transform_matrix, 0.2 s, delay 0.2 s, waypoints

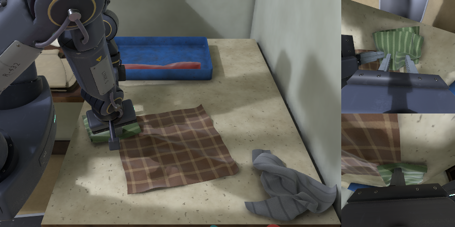R 341 32 22, 6 52 -85, -98 -14 -16, 0. L 325 99 56, -2 -15 -99, -8 99 -15, 40. Base. Camera 398 -712 611, 9 80 -59, 99 -11 0
right matrix: 0.203 -0.977 0.064 0.341 -0.843 -0.141 0.519 0.032 -0.498 -0.159 -0.852 0.022; gripper: 0.000
left matrix: -0.996 -0.081 -0.023 0.325 -0.076 0.986 -0.151 0.099 0.035 -0.149 -0.988 0.056; gripper: 0.040
base: 0.000 0.000 0.000

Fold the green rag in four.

right matrix: 0.203 -0.977 0.063 0.341 -0.843 -0.141 0.519 0.033 -0.498 -0.159 -0.852 0.022; gripper: 0.003
left matrix: -0.997 -0.080 -0.020 0.325 -0.076 0.987 -0.144 0.098 0.031 -0.142 -0.989 0.051
base: 0.000 0.000 -0.001
